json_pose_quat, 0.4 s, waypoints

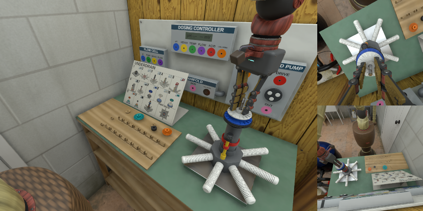R 576 -396 296, 0 1 -100, 59 81 1, 22. Base. Camera 112 -348 571, 73 39 -56, 45 -89 -3
{"arm": {"position": [0.576, -0.396, 0.296], "rotation": [0.003, -0.309, -0.951, -0.004], "gripper": 0.022}, "base": [0.000, 0.000, 0.000]}

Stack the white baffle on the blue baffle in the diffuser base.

{"arm": {"position": [0.576, -0.396, 0.292], "rotation": [0.002, -0.309, -0.951, -0.004], "gripper": 0.014}}
